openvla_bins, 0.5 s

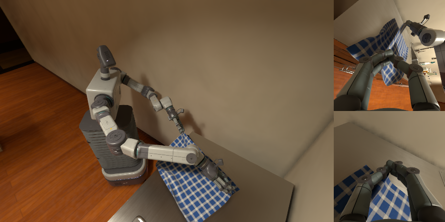R 296 359 722, 74 65 -16, -40 24 -89, 0, tips 0 -5 146, 12 1 146, -12 9 148. L 97 128 1020, 43 81 -40, -33 -27 -90, 0, tips 0 7 146, 12 0 145, -12 -4 147. Camera 1747, -6 -77 -63

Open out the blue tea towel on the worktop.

142 140 151 158 148 127 0 128 128 128 128 128 128 128 128 128 151 137 154 144 126 119 0 128 128 128 128 128 128 128 128 128
